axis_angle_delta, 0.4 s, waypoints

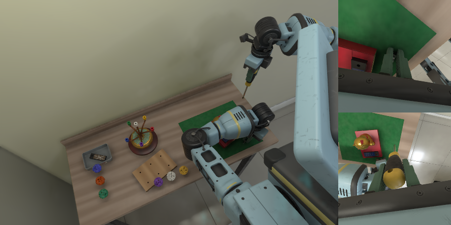R 522 -48 1087, -2 0 -100, 41 -91 -1, 33. L 378 -9 796, -3 11 -99, -93 -36 -1, 8. Base. Camera 86 445 1769, 51 -15 -84, -38 -92 -7

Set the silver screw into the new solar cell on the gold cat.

right position: 0.0 0.0 0.0; gripper: 1.5
left position: 0.0 0.0 1.9; rotation: -0.90 -0.44 0.00 0.6; gripper: 0.0
